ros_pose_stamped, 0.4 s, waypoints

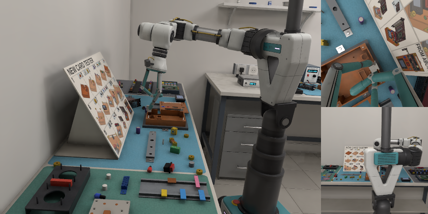R 562 -58 67, 18 11 -98, 35 -93 -4, 36, tips 0 -14 200, -36 -20 140, -15 9 201. Base. Camera 739 961 398, -21 -93 -31, -98 20 6
pose: {position: {x: 0.5624, y: -0.0576, z: 0.0665}, orientation: {x: -0.978, y: -0.177, z: -0.100, w: 0.041}}
gripper: {position: 0.0358}
thumb: {thumb_x: 0.0000, thumb_y: -0.0139, thumb_z: 0.2000}
index: {index_x: -0.0364, index_y: -0.0205, index_z: 0.1401}
middle: {middle_x: -0.0148, middle_y: 0.0089, middle_z: 0.2012}
base: {forward: 0.0000, left: 0.0000, turn_left: 0.000}

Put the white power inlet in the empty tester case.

pose: {position: {x: 0.5630, y: -0.0572, z: 0.0614}, orientation: {x: -0.978, y: -0.177, z: -0.102, w: 0.040}}
gripper: {position: 0.0210}
thumb: {thumb_x: 0.0000, thumb_y: -0.0109, thumb_z: 0.1991}
index: {index_x: -0.0363, index_y: -0.0204, index_z: 0.1401}
middle: {middle_x: -0.0106, middle_y: 0.0045, middle_z: 0.1993}
base: {forward: 0.0001, left: 0.0004, turn_left: 0.000}
